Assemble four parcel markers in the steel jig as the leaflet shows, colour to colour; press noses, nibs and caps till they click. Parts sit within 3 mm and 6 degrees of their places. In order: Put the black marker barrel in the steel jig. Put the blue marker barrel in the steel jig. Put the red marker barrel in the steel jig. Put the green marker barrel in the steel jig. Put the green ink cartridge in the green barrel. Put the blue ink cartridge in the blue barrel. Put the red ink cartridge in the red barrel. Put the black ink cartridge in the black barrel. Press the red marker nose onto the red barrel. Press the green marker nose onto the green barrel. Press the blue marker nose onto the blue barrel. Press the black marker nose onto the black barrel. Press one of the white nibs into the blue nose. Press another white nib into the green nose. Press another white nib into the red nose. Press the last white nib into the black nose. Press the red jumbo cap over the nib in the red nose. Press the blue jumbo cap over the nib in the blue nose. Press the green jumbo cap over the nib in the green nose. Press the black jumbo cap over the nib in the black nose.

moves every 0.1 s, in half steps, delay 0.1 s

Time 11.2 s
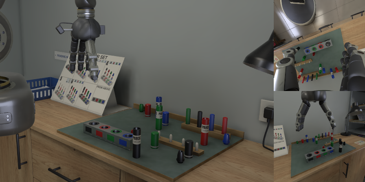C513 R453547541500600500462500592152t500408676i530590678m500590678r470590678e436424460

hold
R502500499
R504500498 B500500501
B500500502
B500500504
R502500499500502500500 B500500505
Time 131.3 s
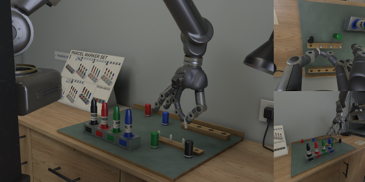C513 R536580521494600507428491568002t500486674i530606670m500511677r470605672e480442485

R402466523i500491504m500448459r500495502
R400468523
R398470524i500495502r500497501
R399470522r500496502
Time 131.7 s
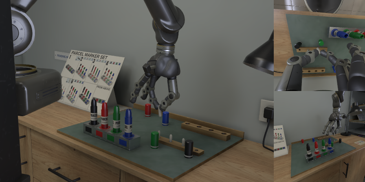C513 R513573526494600506428492569002t500486674i530596675m500511677r470599674e465430486

R405474521
R413480519
R438490515
R466498508
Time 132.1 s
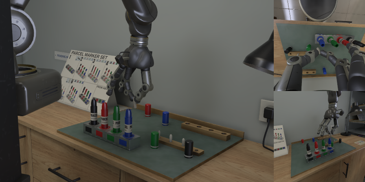C513 R493567530494600506428492569002t500486674i530595676m500511677r470596676e451423485

R486502503
R495500503
hold
hold
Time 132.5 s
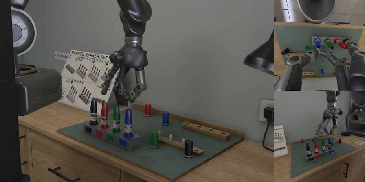C513 R490568531494600506428491569002t500486674i530595676m500511677r470596676e448422485

hold
hold
hold
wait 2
R499506498502500504500
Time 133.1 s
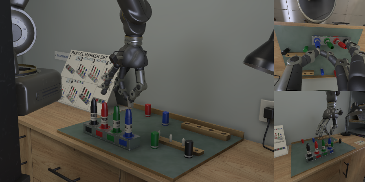C513 R490568531494600506428491569002t500486674i530595676m500511677r470596676e448422485

R497512499505500506500
R500514500504500504500
R499516498
R500518500
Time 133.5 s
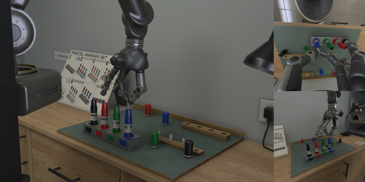C513 R490570531491599508428487568002t500486674i530595676m500511677r470596676e451423485

R500520500
R500522500
R500520500
R500516500
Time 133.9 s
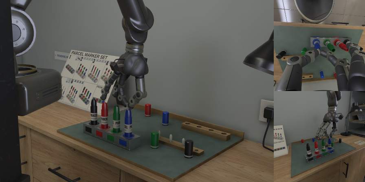C513 R489575531491599508428487568002t500486674i530595676m500511677r470596676e455425487

R499516498
R499516498
hold
hold
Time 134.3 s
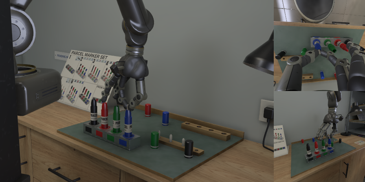C513 R490575531491599509428487568002t500487674i530595676m500512677r470596676e456425487

R498508501t500527485m500457472r500499500
R498504501t500510496m500483493
R498500501t500499500m500500501r500501500
R497496499t500498500m500501500r500501500
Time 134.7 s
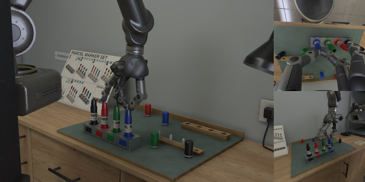C513 R490575531491599509428487568003t500486674i530595676m500512677r470594676e455425487

R499486498t500497500m500502500
R502474499t500497499m500503499
R515466499t500490501i500514493m500510500r500514492
R532470497t500492501i500517491r500517490
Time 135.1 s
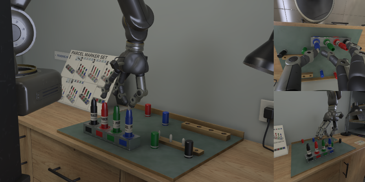C513 R490571531491599508428487568010t500482674i530595676m500515677r470596676e453424485

R556496496500502500500t500493502i500519488r500517490
R575524494497504499500i500516489r500516489
R581544493497506499500i500513490r500513490
R582552494499506498500t500498500
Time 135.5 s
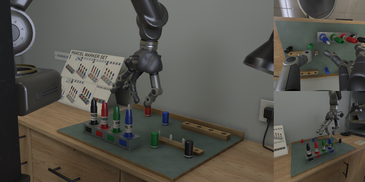C513 R506573530491599507430488570026t500475676i530619662m500524678r470620661e462429487

R580554494t500499500i500506496
R580554494500504496500r500504497
R580556494498506496500
R577556493498504496500
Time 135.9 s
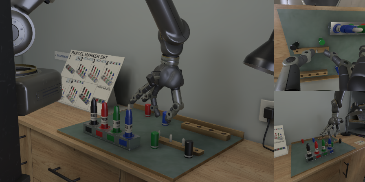C513 R522584528492599507432490573027t500474676i530624657m500524678r470623659e473437489

R571552494500504496500r500501499
R560546495500504496500
R538534496
R520522499
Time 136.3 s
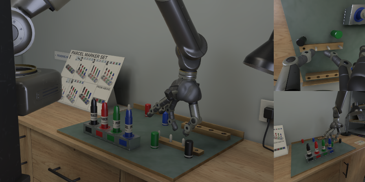C513 R536595527494600506434491575027t500474676i530624657m500524678r470625657e485449491

R509510500
hold
R500500500
hold
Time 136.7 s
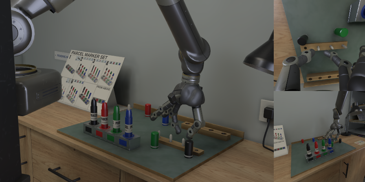C513 R538597527494600506434491575027t500474676i530624657m500524678r470625657e487452492

hold
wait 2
R501514502t500505500m500496500
R501528502
R501530502m500496500
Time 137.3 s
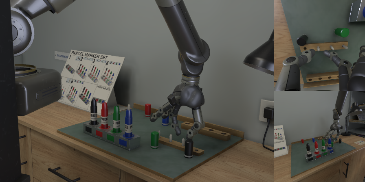C513 R538600527495600507434492575024t500475676i530624657m500523678r470625657e488453492

R500524500t500505500m500496500
Rt500505500m500496500
Rm500496500
R500500500t500505500m500496500
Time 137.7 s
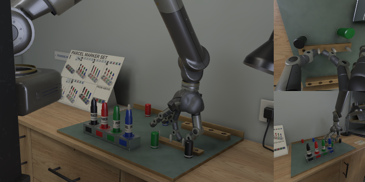C513 R538604527494600506434492575014t500481676i530624657m500518678r470625657e490456493

Rt500504500m500496500
Rt500504500m500496500
Rt500502500m500495500
Rt500513494i500497503m500479490r500497503
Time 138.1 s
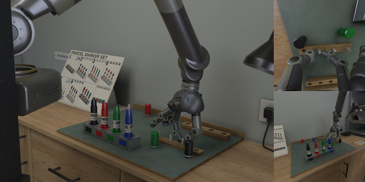C513 R538604527495600507434492575007t500484676i530624657m500515678r470625657e490456493

Rt500527485i500493506m500459474r500493506
R500498500t500538475i500493506m500447458r500493506
R500486500t500537476i500492506m500449460r500492506
R498468501i500492506m500448460r500492506
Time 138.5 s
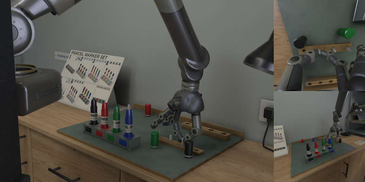C513 R538603527494600506434492575002t500487674i530618662m500512677r470618662e490456493

R490446503t500536478i500492506r500492506
R479430504i500492505r500492505e459450498
R460426509500498500500i500492505r500492505
R438432515498496501500i500492505r500492505
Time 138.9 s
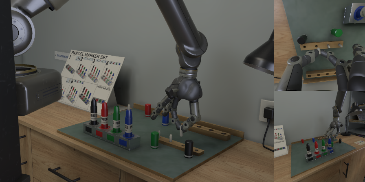C513 R535590528495600507434492574002t500487674i530609669m500512677r470609669e484448492

R423444521499496503500i500492505r500492505
R417454522501496502500i500492504r500493504
R412460522500496500500
R411462520498496501500
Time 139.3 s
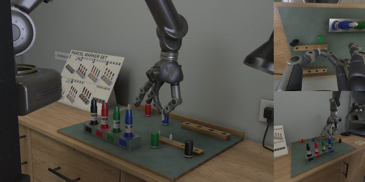C513 R518578532495600507431491572002t500487674i530599675m500512677r470600674e470436491

R411464523499496503500i500497501
R411466523499496503500
R412466522
R412468522501496502500
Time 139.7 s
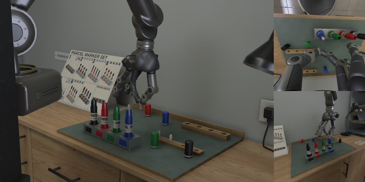C513 R498570537494600506429492570002t500487674i530596676m500512677r470599675e456427490

R417476522
R428486518498498501500
R452500511498498501500
R476510505
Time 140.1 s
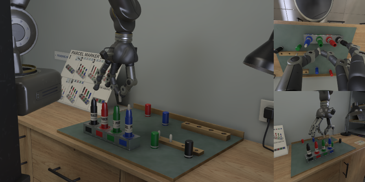C513 R481566541495600506428492569002t500487674i530595676m500512677r470599675e445421488

R492510502
R498504501501500502500
hold
R500500500
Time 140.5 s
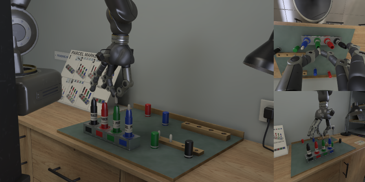C513 R479567542494600506428491569002t500487674i530595676m500512677r470599675e444421489

hold
hold
hold
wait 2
R501506497504500503500
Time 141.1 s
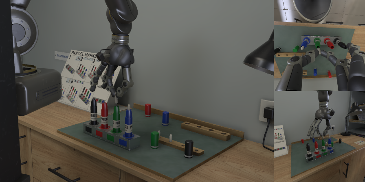C513 R479567542494600506428491569002t500487674i530595676m500512677r470599675e444421489

R503512496504500504500
R503516496
R502516499
R499518498
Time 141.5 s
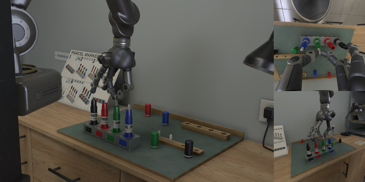C513 R479570541492599508428488568002t500487674i530595676m500512677r470599675e447422489

R499520498
R500522500
R501520502
R500516500
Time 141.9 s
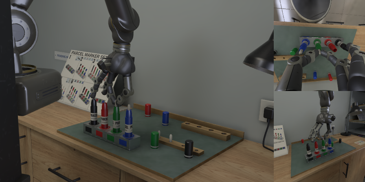C513 R479575541492599508428488568002t500487674i530595676m500512677r470599675e450424492

R499514498
R499512498
hold
hold
hold
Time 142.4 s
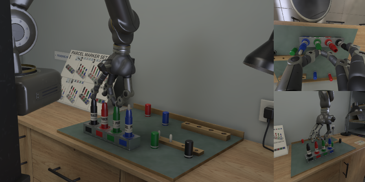C513 R479576541492599508428488568002t500488674i530595676m500513677r470599675e451425492

R499508498t500519491m500469484r500499500
R499504498t500501500m500499500r500501500
R497500499t500499500m500501500r500501500
R498496501t500497500m500502500
R500484500t500496499m500502499r500499500
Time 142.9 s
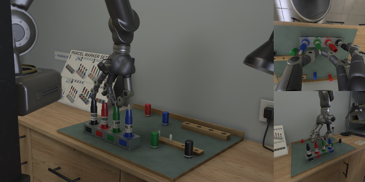C513 R479575541492599508428488568006t500486675i530595676m500515678r470600675e451425492

R504474500t500491500i500508496m500507500r500506496
R521478505t500489501i500518490m500509500r500516490
R542492512i500520488m500507501r500520487
R564514520t500495501i500519488r500514490
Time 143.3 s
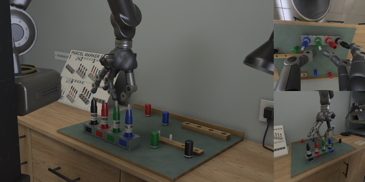C513 R482571542492599508428489568022t500477675i530606670m500522677r470609669e449423490

R579530523i500513490r500508494
R587538517499500498500i500509493r500507494
R589540507r500506495
R587540494499500498500t500499500i500503498
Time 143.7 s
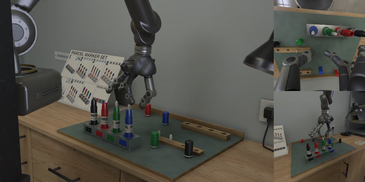C513 R502579546492599507428489568026t500474675i530624658m500524678r470623659e464433496

R587540481
R584540471501500497500r500501499
R578540463500500496500i500501499
R563546466
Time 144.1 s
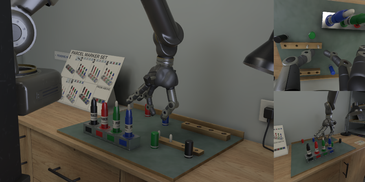C513 R519587541492599507428490568027t500474675i530623659m500524678r470624658e474441497

R547548474499500498500
R529540486r500502498
R511528495
R500514500
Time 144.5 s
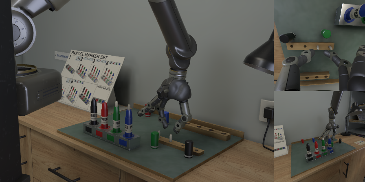C513 R528596536493600506428491568027t500473675i530623659m500524678r470623658e483449496

R498504501
hold
hold
R500500500
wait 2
R500514500t500504500m500495500r500502498
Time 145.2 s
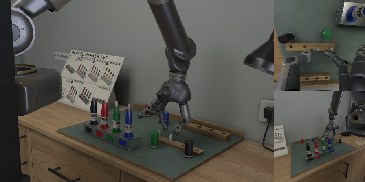C513 R528597536493600506428491568027t500473675i530623659m500524678r470623659e484450497

R500528500
R500530500m500495500
R501522502t500504500m500495500
R500512500t500504500m500495500
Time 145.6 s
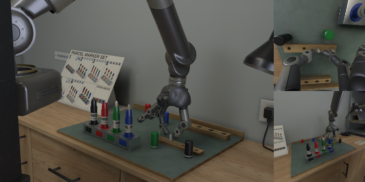C513 R528602536493600506428491568020t500477675i530623659m500520678r470622659e486453498

Rm500495500
Rt500504500m500495500
Rt500504500m500495500
Rm500495500
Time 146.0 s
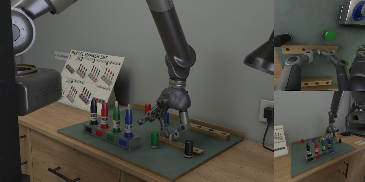C513 R528604536493600506428491568009t500481675i530623659m500514678r470622659e487454498

Rt500499501m500499500
Rt500513494i500499500m500478489r500501499
Rt500528485i500496503m500458472r500497502
R500498500t500538476i500493506m500447457r500493505
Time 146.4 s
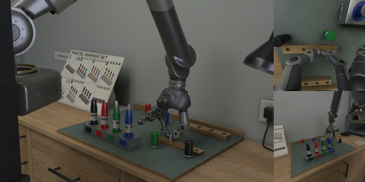C513 R528604536493600506428491568006t500482676i530622659m500511678r470622659e487454498

R500486500i500493505m500449459r500492506
R498470501t500536478i500495504m500448459r500494504
R488448508t500535479i500495503r500498501e469464500
R476434514i500494504r500501500
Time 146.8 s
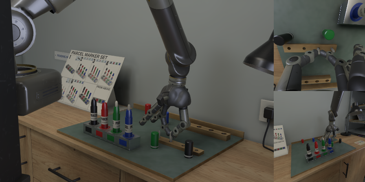C513 R528600537494600506428491568002t500485674i530612667m500510677r470609670e485452497

R455434527
R437442539i500494504r500503498
R427454546
R422462546r500497502
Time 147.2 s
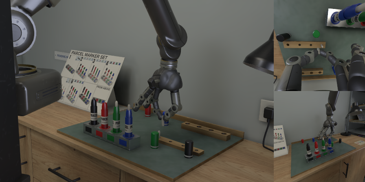C513 R517585544494600506428491568002t500485674i530606672m500510677r470608670e471439499

R417464539
R413464532i500500499r500498501
R411466524
R411466515i500499500
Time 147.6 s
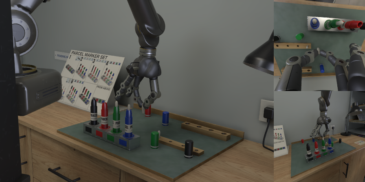C513 R498577552494600506428491568002t500485674i530603673m500510677r470605672e458431500

R409466506i500495502r500498501
R408466499i500494503r500497502
R415470496
R427478497i500495502r500498501
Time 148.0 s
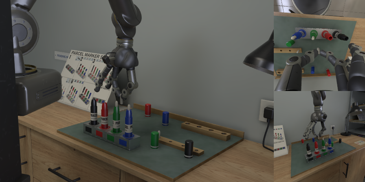C513 R480570553494600506428491568002t500485674i530599674m500510677r470604672e448425497

R449490497
R470498499
R487502500r500499500
R496502500
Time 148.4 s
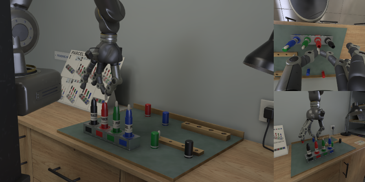C513 R468567552494600506428491568002t500485674i530595676m500510677r470602674e441422494

Rr500498501
Rr500496502
hold
hold
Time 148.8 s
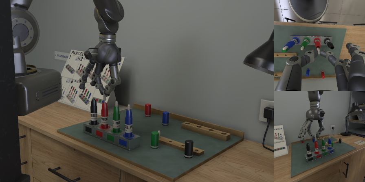C513 R467568552494600506428491568002t500485674i530594676m500510677r470600674e441422494

hold
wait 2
R499504498503500501500
R498510496
R499514498503500501500
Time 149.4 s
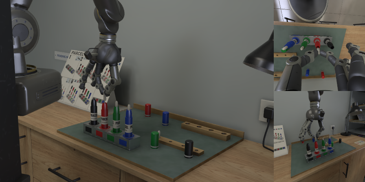C513 R467568552493600507428490568002t500485674i530594676m500510677r470597676e441422494

R500516500
R499520498
R499522498
R500520500
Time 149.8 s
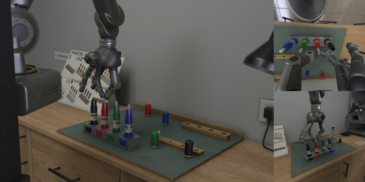C513 R467572552493599508428489568002t500485674i530594676m500510677r470597676e444424496

R500518500
R500516500
R500514500
hold
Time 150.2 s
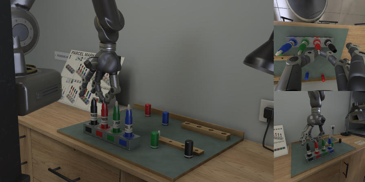C513 R467575552493599508428489568002t500485674i530594676m500510677r470597676e446425498

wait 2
R499512498
Rt500527486m500457472r500499500
R499506498t500510496m500484493
R497502499t500499500m500500501r500501500
